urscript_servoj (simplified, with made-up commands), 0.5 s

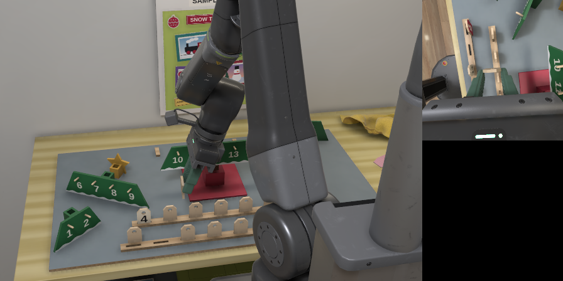R joints -17 31 108 32 38 -95, 413 128 122, 1 35 -94, 100 -5 -1, 30. Torso joints 504. Base. Camera -545 274 838, 83 -17 -53, -19 -98 1
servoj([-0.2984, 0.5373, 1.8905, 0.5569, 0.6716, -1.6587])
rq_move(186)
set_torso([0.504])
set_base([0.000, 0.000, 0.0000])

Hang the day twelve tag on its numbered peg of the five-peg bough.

servoj([-0.2528, 0.5083, 1.9568, 0.3940, 0.3975, -0.7753])
rq_move(255)
